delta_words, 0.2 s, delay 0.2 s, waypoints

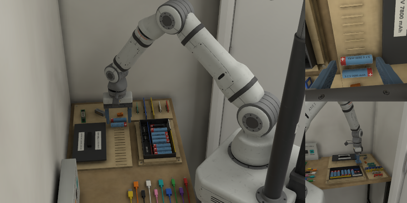R -132 1068 1430, 0 100 0, -100 0 -10, 74. Base. Camera 1102, 0 56 83, 100 0 0

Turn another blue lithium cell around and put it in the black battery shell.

R down 7 tipaway 0 B500500500
